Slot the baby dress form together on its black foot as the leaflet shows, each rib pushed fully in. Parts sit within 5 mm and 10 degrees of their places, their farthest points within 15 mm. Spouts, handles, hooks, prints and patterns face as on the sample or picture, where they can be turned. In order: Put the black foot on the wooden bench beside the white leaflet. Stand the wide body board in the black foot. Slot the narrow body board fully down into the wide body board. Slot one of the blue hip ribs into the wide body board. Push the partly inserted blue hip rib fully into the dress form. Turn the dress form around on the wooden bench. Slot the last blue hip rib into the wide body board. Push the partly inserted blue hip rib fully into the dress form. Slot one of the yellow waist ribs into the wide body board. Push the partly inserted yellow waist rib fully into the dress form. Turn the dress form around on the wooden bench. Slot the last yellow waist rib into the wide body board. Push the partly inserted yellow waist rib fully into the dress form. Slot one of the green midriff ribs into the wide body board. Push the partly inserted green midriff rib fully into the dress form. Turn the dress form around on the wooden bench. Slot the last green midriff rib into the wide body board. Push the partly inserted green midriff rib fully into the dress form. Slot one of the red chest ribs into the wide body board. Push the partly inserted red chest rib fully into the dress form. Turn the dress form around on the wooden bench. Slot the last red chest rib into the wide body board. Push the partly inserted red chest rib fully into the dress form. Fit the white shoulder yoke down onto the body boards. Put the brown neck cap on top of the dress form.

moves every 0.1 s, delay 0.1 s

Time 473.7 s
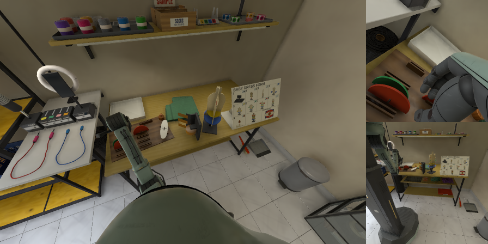C548 R411658364500600499456501590032t520530649i530582650m508581650r486548580e468654285 E489548

R500512500
R500515500501500500500
R500516500
R500516500
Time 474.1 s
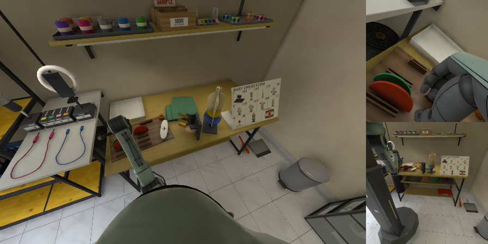C548 R411664364500600500456500590032t520530649i530582650m508581650r486548580e470656283 E489548

R498515500
R493511497
R489505495
R486501493
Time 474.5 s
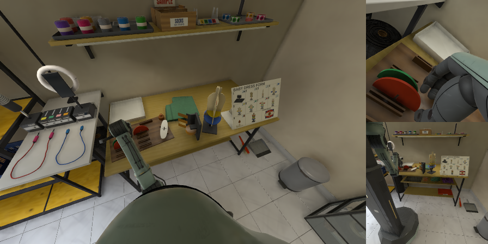C548 R408669363500600500456500590032t520530649i530582650m508581650r486548580e470657280 E489548

R486500493
R485500493
R486500493
R486500493
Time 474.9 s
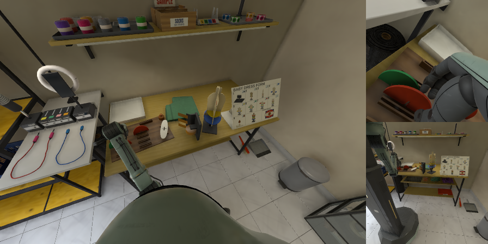C548 R402669360500600500456500590032t520530649i530582650m508581650r486548580e467657280 E489548

R488498494
R493489496
R497480499
R496474501500500501500
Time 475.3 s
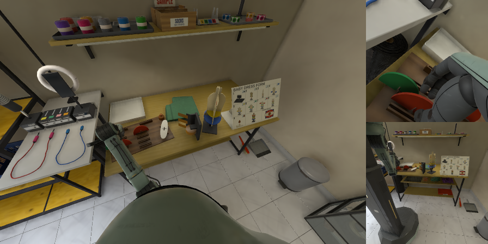C548 R399664359500600500456500590032t520530649i530582650m508581650r486548580e464655281 E489548

R491474500501500501500t500503500i500499500m500498500
R481482500t500506500i500496500m500494500
R473490499501501500500t500506500
R471494499502501501500t500505500i500496501m500494500
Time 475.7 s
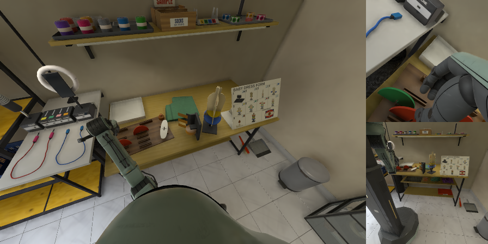C548 R391656359499600501457498590023t520535649i530579650m508577650r486548580e457651284 E489548

R476496499t500504500i500496501
R487498499i500495500
R496499500t500505499i500497499m500497499r500500499
Rt499501500i500498500m500499500r500500499
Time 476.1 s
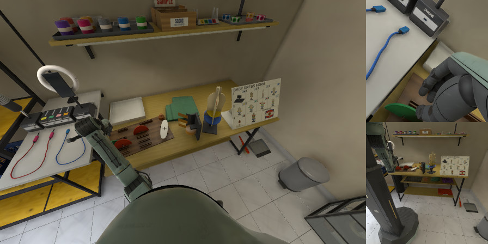C548 R384655358498600503457497590014t520539649i530574650m508573650r486548580e454649284 E489548

Ri500499500r501500500
Rr500500501
hold
R500502500499500499500
R500506501496499498500
R500510502494499497500
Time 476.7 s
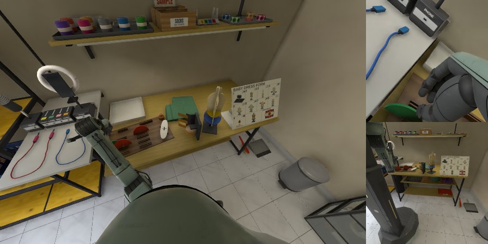C548 R384656358499600501457498590014t519540649i530573650m508572650r486548580e453648285 E489548

R500512502493499496500
R500515501493499496500
R500519501495499498500
R500521500
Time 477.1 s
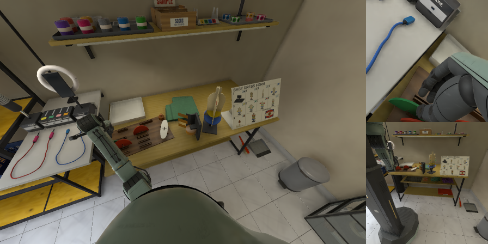C548 R384662359505600491456510589014t519540649i530573650m508572650r486548580e452646287 E489548

R500519500499500500500
R500513499501500500500t500504500i500496500m500496500
R501505499503500501500t500506500i500494500m500494500
R501501499504500502500t500506500
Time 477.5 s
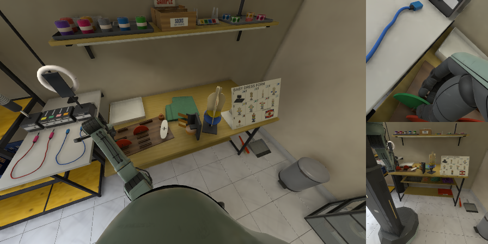C548 R384669358505599491456510589010t519541649i530571650m508570650r486548580e454648285 E489548

Rt500506500i500494500m500494500
R500496499502500501500t500505500i500494500m500494500
R500491499504500502500t501507498i500496499m500496498r500500499
R501484498506500503500t502520492i498492496m499492495r500500497
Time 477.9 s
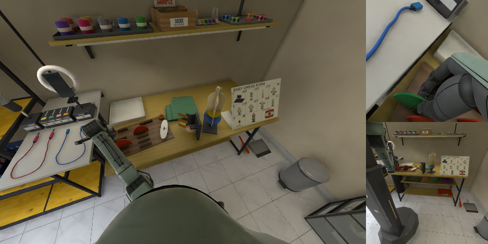C548 R384668358503600495455505589001t519545650i531565651m508565651r486548580e456650283 E489548

R502477498506500503500t504532485i497487493m499487491r500500496
R501472499504500502500t504533484i496485493m499485491
R500469500502500501500t504532485i496483493m499483491r500500496
R499470500
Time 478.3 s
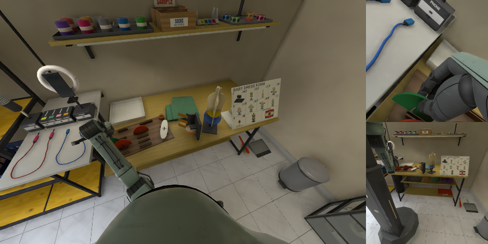C548 R385657358499600503455497589000t520548648i530566650m510566650r486548576e454649284 E489548

R500474500r500500497
R500481500r500501497
hold
Rm495483491r500501497
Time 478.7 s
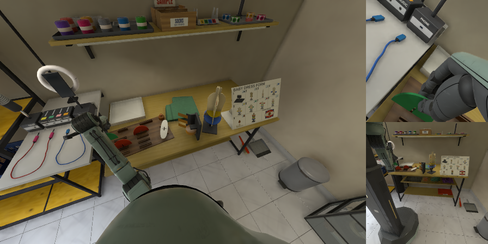C548 R385648358498600503455496589000t520548648i529565650m512565650r486549572e452646286 E489548

hold
R500500500t504532485r500501497
R504494501
R511484502502501501500
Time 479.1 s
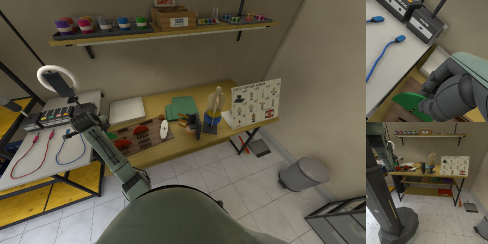C548 R385647358499600503455497589000t520548648i529565650m512565650r486550568e452646287 E489548

R522477505504501503500m495482490r500502499
R534475507505501503500
R544476509506502503500
R548479510507502504500i498482492m504487493
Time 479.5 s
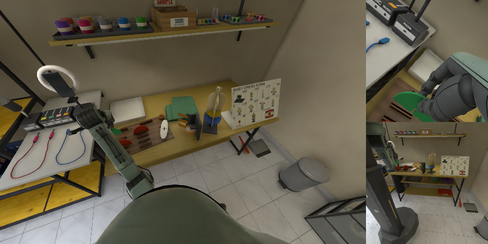C548 R399636362494599511458487590000t521548648i529567651m502562649r486552567e457648288 E489548

R551484510508503504500
R552486510508503503500
R552487510508503503500t501532485m500485492
R552488510508503503500
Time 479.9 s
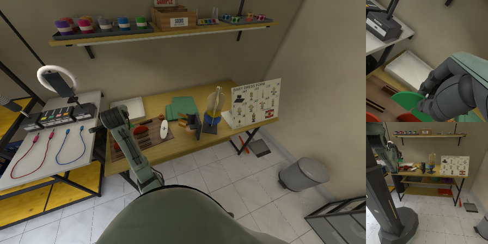C548 R421630367489596524463474589000t522548648i532566650m509564650r486552567e469654288 E489548

R552490509508504503500
R552491508508504502500
R552491508508504502500
R552492508508504502500
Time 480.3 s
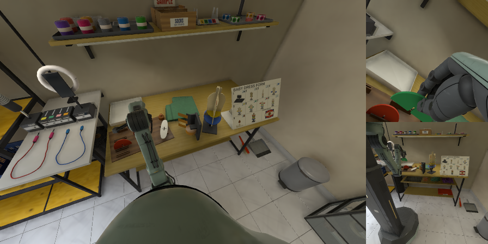C548 R444625371486592536469461587000t522548648i532565650m510564650r486552567e482658285 E489548

R553493507508505502500
R553493507508505502500
R553494506508506502500
R553495505508506502500
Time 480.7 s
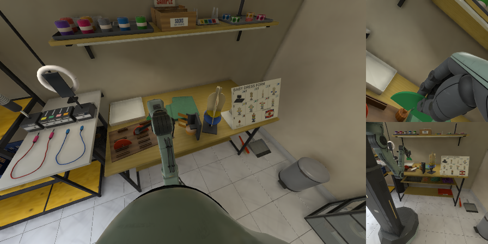C548 R467622374486586548477450583000t522548648i532565650m510564650r486552567e493662280 E489548

R553496504507506502500
R553498502507507501500
R553500501507507501500
R553502499507508501500
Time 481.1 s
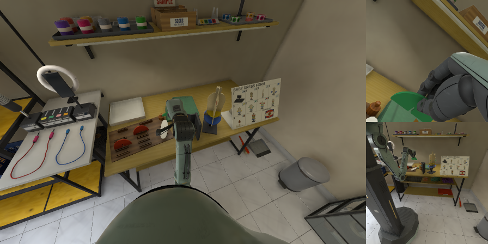C548 R491620376489580559486440579000t522548648i532565650m510564650r486552567e502664273 E489548

R553503496507509501500
R552504493507509501500
R552504490506510501500
R551503487506511500500
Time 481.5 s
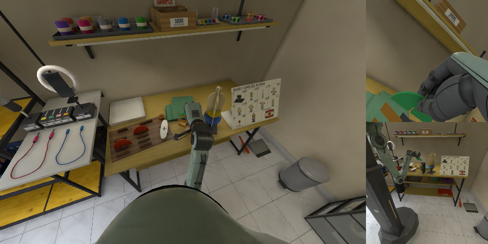C548 R514621373495574568498432574000t522548648i532565650m510564650r486552567e506667262 E489548

R550501485506511499500
R549499483506512499500t500532485i495484493
R547497491505512498500
R544496505504510498500
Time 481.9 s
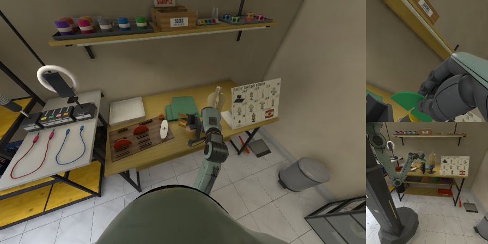C548 R537621368508567574509426567000t521548648i530566650m510564650r486552567e506668255 E489548

R536496517503506498500
R525498522
R515499518
R505500508
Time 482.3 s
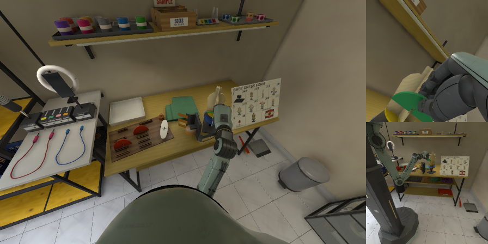C548 R549620375512565575511424564000t521548648i530566650m510564650r486552567e511667261 E489548

hold
hold
R499500500500501500500
R500500501
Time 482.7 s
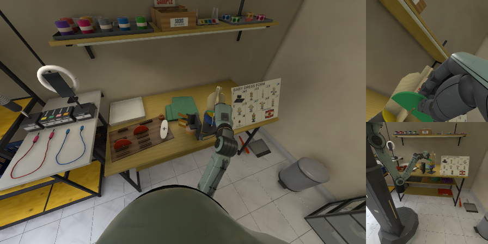C548 R549620376513565575511424564000t521548648i530566650m510564650r486552567e511667261 E489548

hold
hold
R500501500501499498500
R500501501501499497500
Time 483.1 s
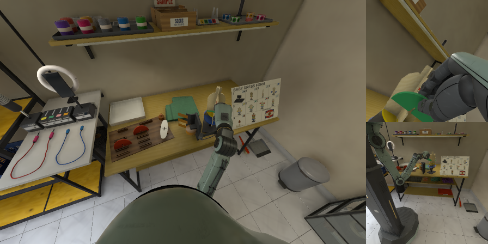C548 R549620376514565575510424564000t521548648i530566650m510564650r486552567e511667261 E489548

R500502502501499497500
R499502503501499497500
R500504504501499497500
R500505505
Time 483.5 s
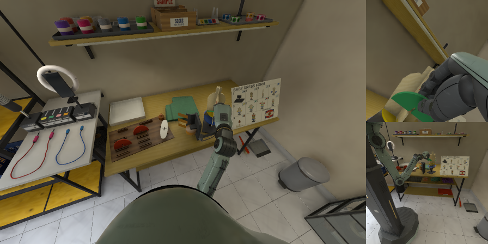C548 R549621377516563576506422563000t521548648i530566650m510564650r486552567e510667261 E489548

R501507506
R502507507
R502507508
R501507507
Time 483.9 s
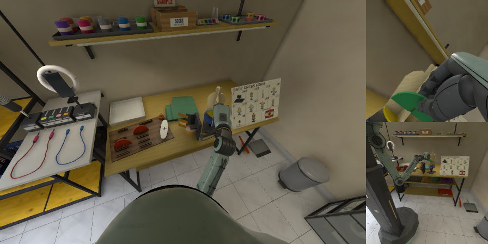C548 R550624380516563576505422563000t520548648i530566650m510564650r486552567e510667261 E489548

R500505505
R500503503
hold
Rt500531486m497484491
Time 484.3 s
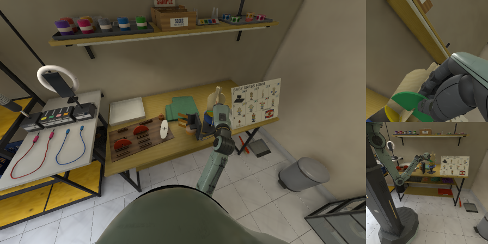C548 R550625381516563576505422563000t520548648i530566650m510564650r486552567e510667261 E489548

hold
R500503503
R501505504m495483490
R501506505501500499500
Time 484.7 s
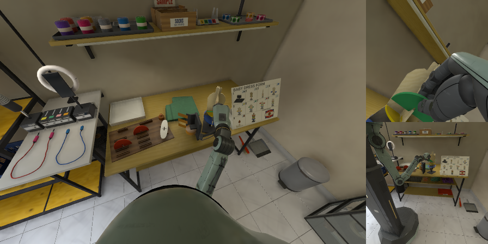C548 R550626382516563576505422563000t520548648i530565650m510564650r486552567e510667261 E489548

R501506505503500499500
R500506504508500498500m501486492
R500505501514500497500
R500506499515500497500
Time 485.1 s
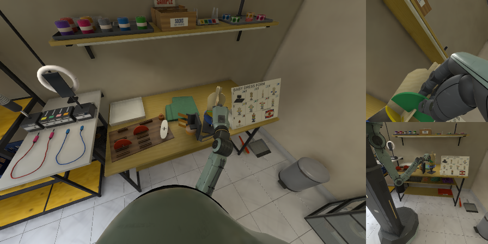C548 R550627383517553583503415553000t519548648i530566650m506565650r486552567e507668256 E489548

R500507499514500498500
R500507500512500498500
R500506500510500498500
R501505501508500498500
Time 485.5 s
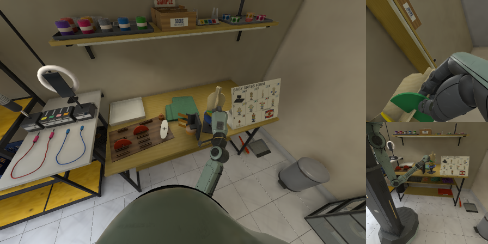C548 R550629382519535592499407536000t519548648i530566650m506565650r486552567e504669250 E489548

R500505502507500499500
R500505502507500499500
R501505502507500499500
R500505503506500499500
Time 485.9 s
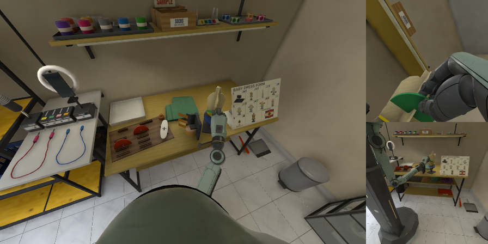C548 R550630382519526595498404527000t519548648i530566650m506565650r486552567e503669249 E489548

R501505503506500499500
R501506503506500499500
R500506503506500498500
R500506503507500498500
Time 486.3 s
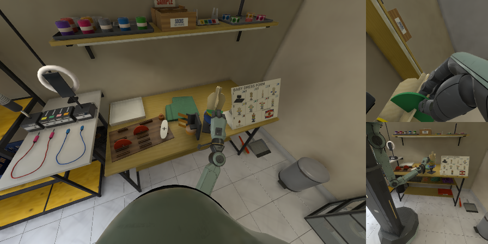C548 R550631382519517597496402518000t519548648i530566650m506565650r486552567e502669248 E489548

R501506504508500499500
R501507504510500499500
R501508504510500498500
R502508505512500497500
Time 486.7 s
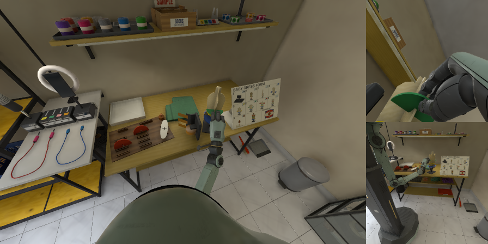C548 R550632382520502598494400503000t519548648i530566650m506565650r486552567e503669250 E489548

R502509505515500497500
R502511505511501498500
R502510504
R500505500499500500500
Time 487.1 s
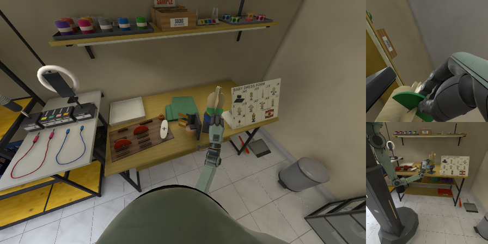C548 R550635382520487597491401488000t519548648i530566650m506565650r486552567e505668254 E489548

R499498494496500501500
R499496494
hold
R500499499
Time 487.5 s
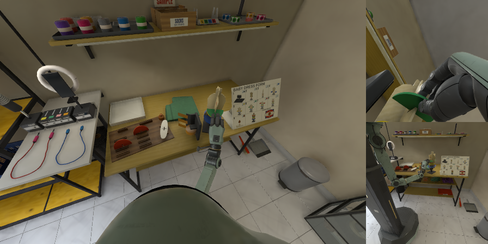C548 R550634380520490597491401492000t519548648i530566650m506565650r486552567e504669251 E489548

hold
Rt501530486i497483492m500484492
hold
hold
R500499499
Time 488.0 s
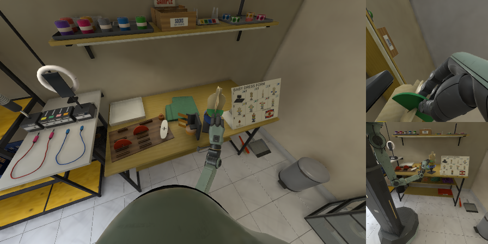C548 R550634380520490597491401492000t518548648i529565650m504565650r486552567e504669251 E489548

hold
hold
R500500499t501528488i498485494m503486493
Rt500513496i499493498m502493497
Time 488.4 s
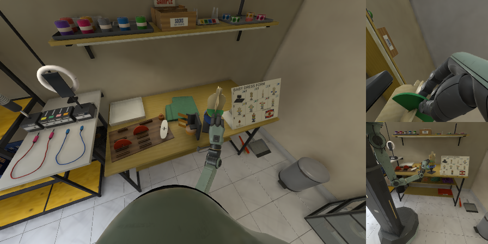C548 R550634380520490597491401492000t518547648i529565650m504564650r486552567e504669251 E489548

Rt500499500i499500500m499500500
Ri499501500m498500500
Rm499501499
Rt500500499i500501499m499501499
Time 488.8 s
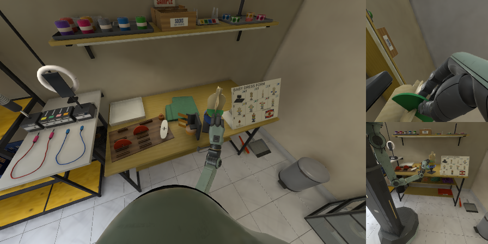C548 R550634380520490597491401492002t518545649i529567650m504566650r486552567e504669251 E489548

Rt500499499i500502499m499502499
Rt500495500i500505500m499505500r500499502
Rt501494500i501506500m502506500r500498506
Rt501496500i501503500m503504500
